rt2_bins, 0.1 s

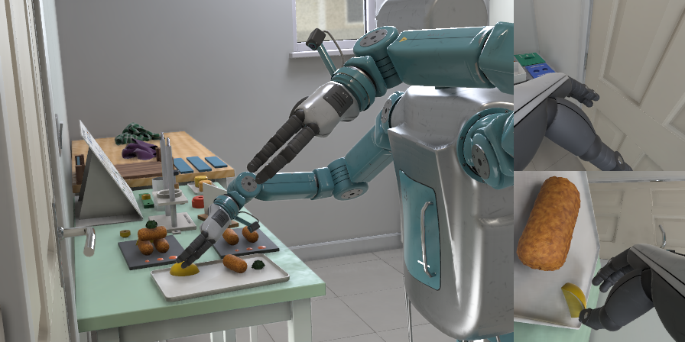R 587 -302 42, 74 -4 -68, 14 98 10, 39, tips 15 20 125, 21 74 126, 4 74 126. L 465 329 378, 73 -21 -65, -25 -97 3, 96, tips 15 12 123, 21 -106 124, 4 -106 125. Base. Camera 564 1204 537, -10 -98 -20, -99 11 -5

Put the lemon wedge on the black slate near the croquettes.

0 129 128 124 128 128 128 150 128 128 128 128 128 128 128 128 128 128 128 128 128 128 128 0 128 128 128 128 128 128 128 128 128 128 128 128
